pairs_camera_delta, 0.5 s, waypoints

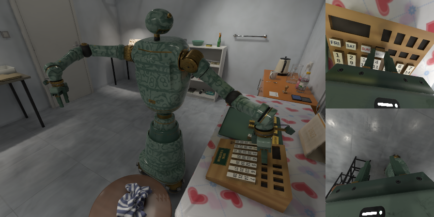R -629 -34 996, 1 88 48, -1 -48 88, 55. L 441 213 676, 23 91 34, -51 42 -76, 26. Base. Camera 1369, -1 -88 -48

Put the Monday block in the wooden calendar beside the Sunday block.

L: position x=+0 y=+3 z=+2 rotation rx=+0.1 ry=-0.2 rz=+0.4 grip=-10 | base forward=+0 left=+0 turn_left=+0.0
